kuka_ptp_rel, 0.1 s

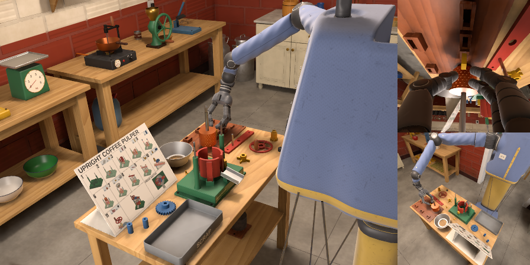R joints 88 62 -125 73 -40 42 -66, 758 -556 88, 4 59 -81, -100 5 0, 23, tips 0 -24 177, 15 22 178, -15 22 178. Torso joints 801. Base. Camera -177 1094 1057, 47 -75 -47, -86 -50 -6

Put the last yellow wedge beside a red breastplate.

PTP_REL {A1 -0.85, A2 -0.20, A3 0.25, A4 -0.51, A5 0.67, A6 0.24, A7 -0.08}
GRIP(23.6)
